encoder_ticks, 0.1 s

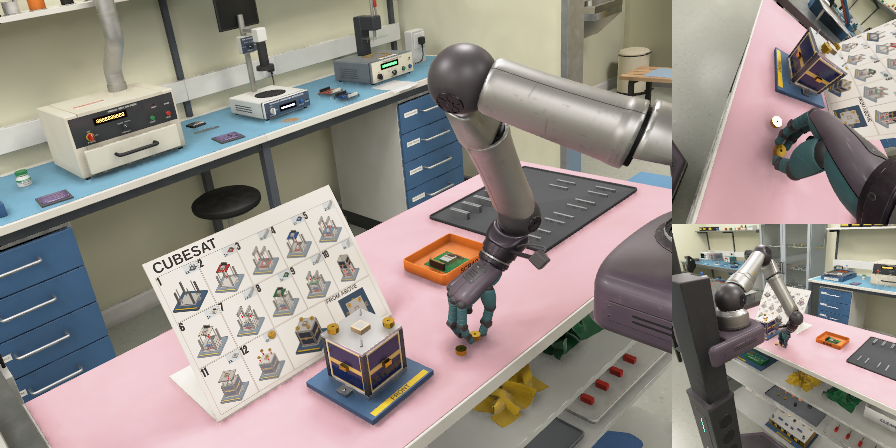R joints -23 70 -35 113 -71 -66 19, 431 57 876, 0 -1 -100, 37 93 -1, 15, tips 15 31 125, 24 61 126, 6 61 126, -10 40 66, -22 39 59. Torso joints 845. Base. Camera -223 833 1585, 73 -55 -41, -64 -75 -14
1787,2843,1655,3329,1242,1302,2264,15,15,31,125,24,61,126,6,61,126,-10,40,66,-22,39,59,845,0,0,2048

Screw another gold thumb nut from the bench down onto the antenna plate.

1784,2831,1649,3334,1230,1298,2271,0,16,48,119,23,53,123,6,56,123,-10,40,63,-21,39,57,845,0,0,2048
